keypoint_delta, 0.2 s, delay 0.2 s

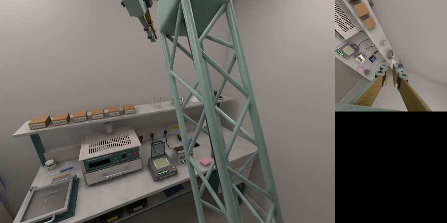R -83 -88 939, 26 70 66, 26 -71 65, 13. Base. Head -35 22. Camera 905, 0 38 93, 100 0 0

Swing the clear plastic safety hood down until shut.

R500500500499499499499499499 B519603559
